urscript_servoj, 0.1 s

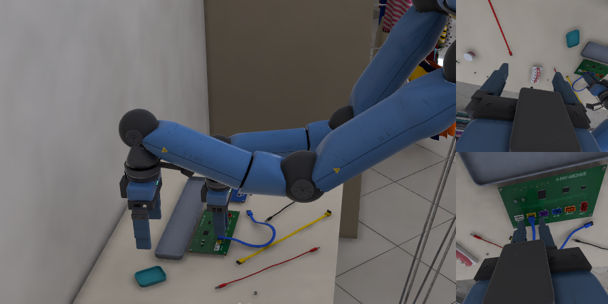R joints -8 23 64 0 -88 13, 570 -144 55, 0 0 -100, -8 -100 0, 28. L joints -2 45 67 0 -112 2, 671 193 279, 0 0 -100, 0 -100 0, 94. Torso joints 801. Base. Camera 370 1333 1083, 10 -87 -48, -99 -10 -3
servoj([-0.1466, 0.4081, 1.1244, -0.0014, -1.5280, 0.2275]) # right
rq_move(178) # right
servoj([-0.0384, 0.7888, 1.1725, -0.0003, -1.9616, 0.0380]) # left
rq_move(0) # left
set_torso([0.801])
set_base([0.000, 0.000, 0.0000])

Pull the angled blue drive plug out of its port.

servoj([-0.1457, 0.4177, 1.0639, -0.0008, -1.4772, 0.2263]) # right
servoj([-0.0387, 0.7893, 1.1717, -0.0004, -1.9613, 0.0382]) # left
